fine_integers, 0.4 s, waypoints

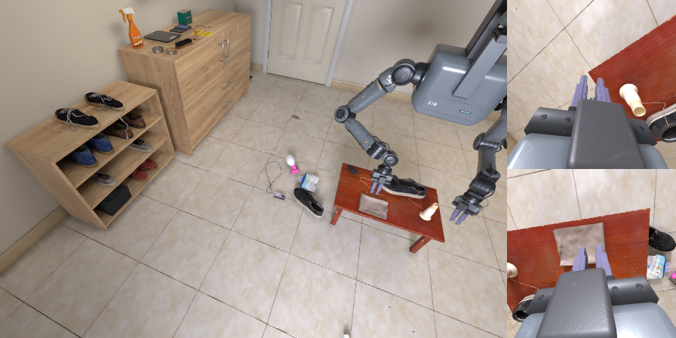R 307 -124 377, 29 4 -96, 16 -99 0, 18. L 318 261 402, 30 3 -95, -59 -78 -21, 18. Base. Camera 1384 -328 1405, -61 -32 -72, -49 87 3
30703,-12384,37726,-30771,-2460,-4659,1832,31750,26104,40188,-28107,9876,-4185,1809,0,0,0

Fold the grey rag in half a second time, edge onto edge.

32727,-21203,39459,-30126,-3603,-5853,1832,31781,26117,40205,-28099,9870,-4181,1809,-7,-2,2
